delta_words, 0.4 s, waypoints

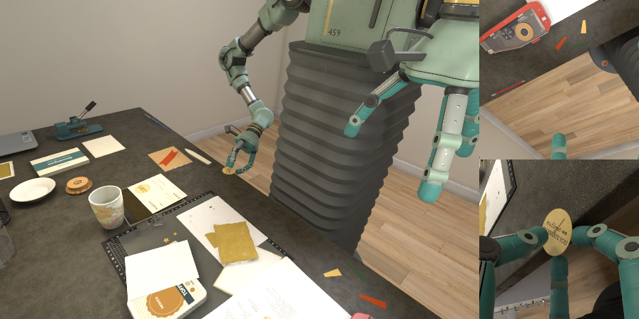R 4 527 788, -45 50 -74, 26 86 43, 26, tips 0 -20 147, 18 11 146, -18 11 146. L 227 160 291, 0 100 0, -67 0 75, 142, tips 0 82 147, 71 -41 147, -71 -41 147. Camera 531, 3 53 85, 100 -5 0

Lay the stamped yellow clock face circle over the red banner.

R right 0 close 15t500508500i494496500m506496500 L right 0
